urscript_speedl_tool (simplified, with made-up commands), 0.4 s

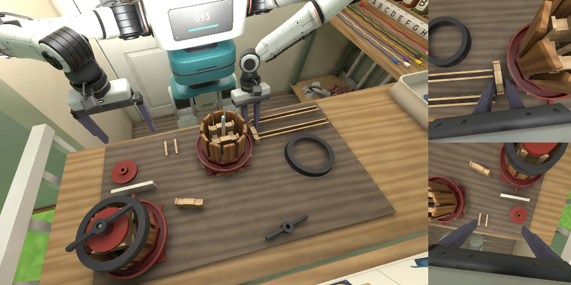R -277 445 328, 0 100 0, -97 0 -26, 128. L 115 615 462, 9 95 -29, -96 0 -29, 32. Base. Camera 664, -4 84 54, 100 5 0

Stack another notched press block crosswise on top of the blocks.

right: speedl(in_tool([0.000, 0.000, 0.000, 0.00, 0.00, 0.00]), a=5)
right: rq_move(0)
left: speedl(in_tool([-0.003, 0.000, 0.012, 0.01, 0.00, -0.02]), a=5)
left: rq_move(255)
set_base([0.000, 0.000, 0.000])
